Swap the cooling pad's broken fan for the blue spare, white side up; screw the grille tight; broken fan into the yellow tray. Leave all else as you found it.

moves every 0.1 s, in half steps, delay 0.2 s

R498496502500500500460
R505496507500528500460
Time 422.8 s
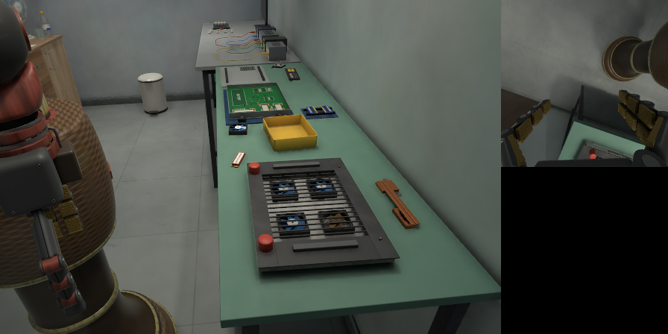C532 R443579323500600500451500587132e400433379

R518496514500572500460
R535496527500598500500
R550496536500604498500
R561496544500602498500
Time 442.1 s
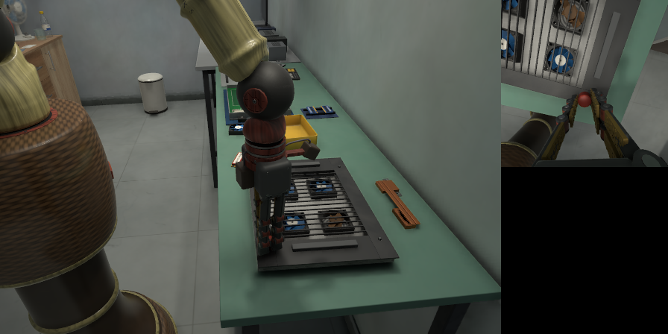C532 R506607365500600500547501412027e442459391

R498494500500382500500
R498494500500380500500
R498494500500380500500
R498494500500380500500
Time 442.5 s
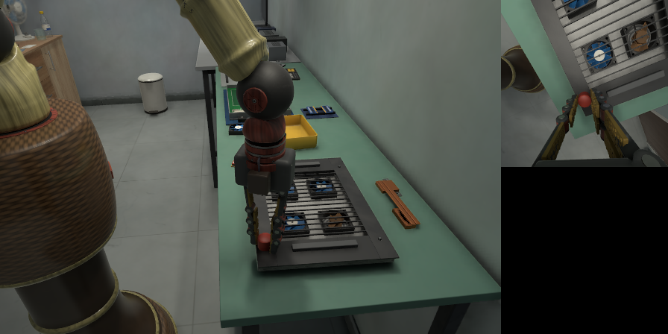C532 R506607365499600500598501482027e442459391

R498494500500380500500
R500494500500382500500
R500494500500382500500
R500494500500380500500
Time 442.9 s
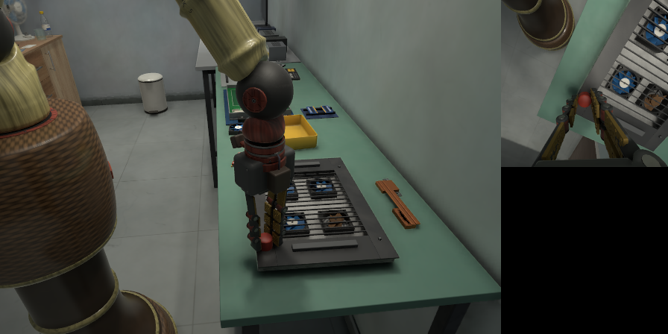C532 R505607365499600500575500566027e442459391

R500494500500380500500
R500494500500380500500
R500494500500380498500
R500494502500382498500
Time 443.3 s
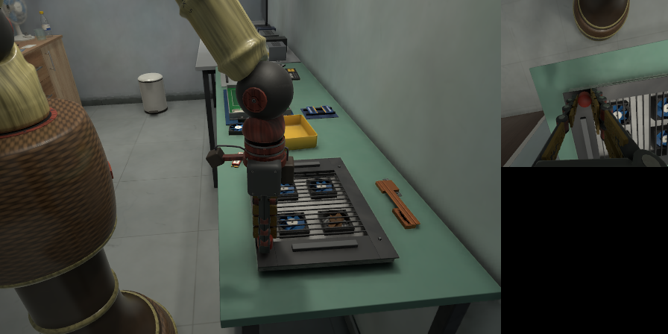C532 R505606365499600500495500600027e442459391

R500494502500382500500
R500494502500380500500
R500494502500380500500
R500494502500382500500
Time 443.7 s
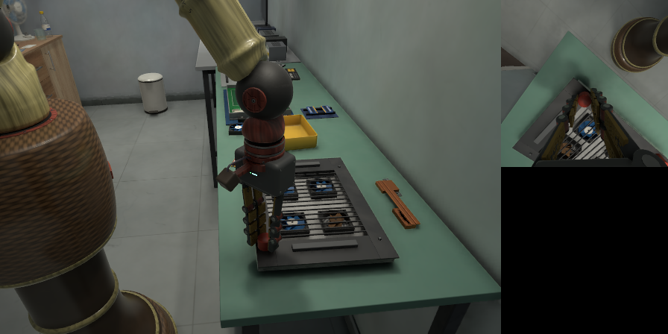C532 R505606364500600500419500558027e442459391

R498494502500382500500
R498494502500380500500
R498494502500380500500
R498494502500386500500
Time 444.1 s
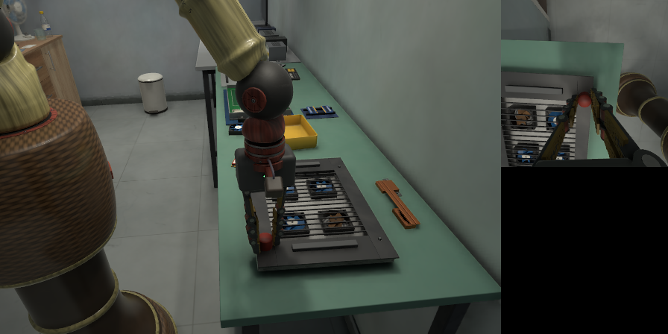C532 R506606364500600500404500473027e442459391

R498494502500420500500
R498492502500456500500
R498490502500480500500
R498486502
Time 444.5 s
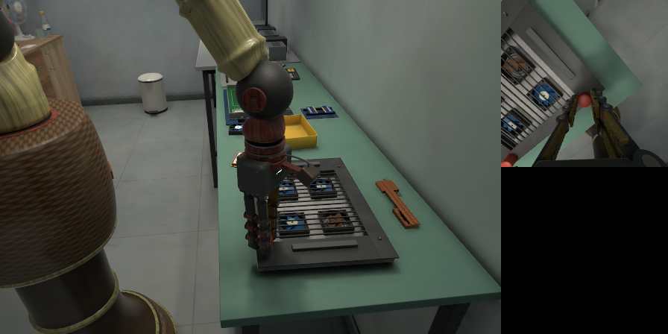C532 R506606365500600500444500417027e442459391

R498486502
hold
hold
hold
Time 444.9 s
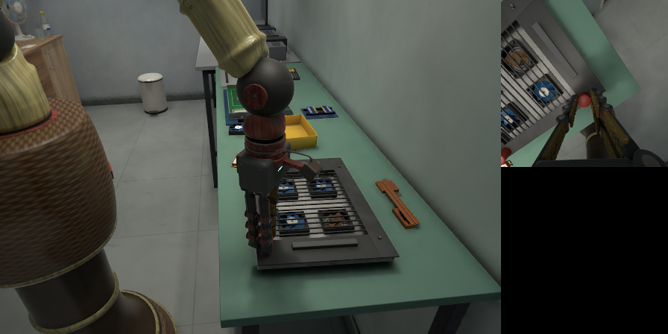C532 R506605365500600500449500414027e441458392

R498498500
R498502500500500498510
R496500500500500500509
hold
hold
